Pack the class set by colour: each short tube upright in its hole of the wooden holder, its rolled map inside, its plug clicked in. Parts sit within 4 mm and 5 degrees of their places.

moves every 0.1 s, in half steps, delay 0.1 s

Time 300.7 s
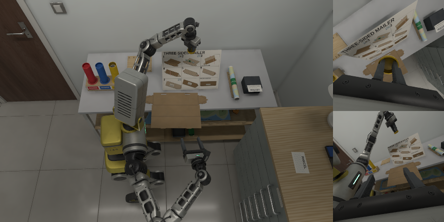C560 R533782371478521595596524517080e498784267 L544775512514599508574495433020e476759506

L536528418500498493500e509490491
L530562433
L519582460500500497500
L508584479
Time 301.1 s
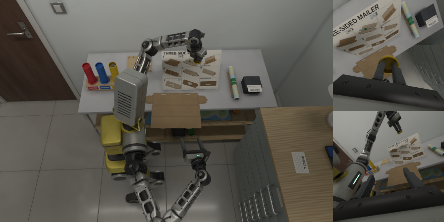C560 R533782371478521595596524517080e497784267 L552783495518598510575493434020e478760506

L501564491
L501540498
L500518500
hold
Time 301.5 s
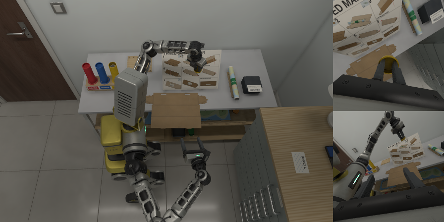C560 R533782371478521595596524517080e498784267 L552795493519598509575492434020e477765509

hold
hold
B499500501
B498500502
B497500503
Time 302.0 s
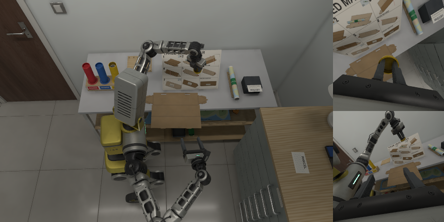C560 R533782372477521595596524518080e497784267 L551796494519598509575492434020e476765509

B496500504
B494500505
B493500506
B492500507
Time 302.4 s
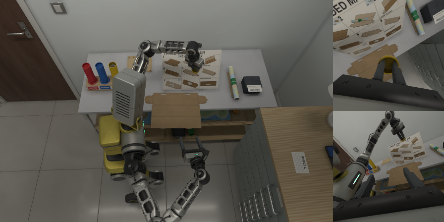C560 R531782373476521595595524519080e497784268 L547796495518598510576492435020e472765509

B491500508
B491500508
B491500508
B490500509
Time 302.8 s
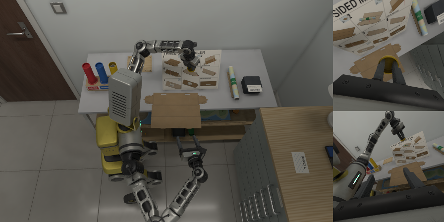C560 R527782374473521594595524522080e496784268 L541796497518598510577492437020e465765509

B490500509
B490500509
B490500509
B490500509
